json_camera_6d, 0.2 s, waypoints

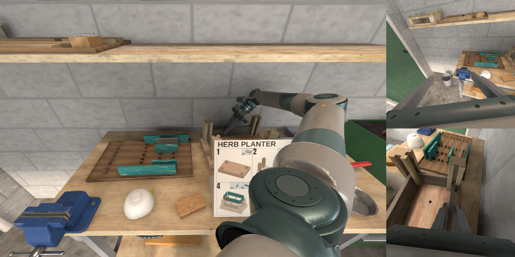R 188 14 879, -60 71 36, -19 -57 80, 24. L -427 161 -70, -35 1 94, 92 -21 34, 128. Base. Head -49 35. Camera 1488, 0 -82 -57
{"right": {"position": [0.188, 0.014, 0.879], "rotation": [-0.775, -0.417, -0.476, -0.189, -0.566, 0.803], "gripper": 0.024}, "left": {"position": [-0.427, 0.161, -0.070], "rotation": [-0.206, -0.977, -0.061, 0.915, -0.214, 0.341], "gripper": 0.128}, "base": [0.000, 0.000, 0.000], "head": [-0.849, 0.611]}

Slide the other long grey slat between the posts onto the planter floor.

{"right": {"position": [0.188, 0.014, 0.879], "rotation": [-0.774, -0.416, -0.477, -0.189, -0.568, 0.801], "gripper": 0.024}, "left": {"position": [-0.427, 0.161, -0.070], "rotation": [-0.211, -0.976, -0.061, 0.915, -0.219, 0.338], "gripper": 0.128}, "base": [0.000, 0.000, 0.001], "head": [-0.847, 0.611]}
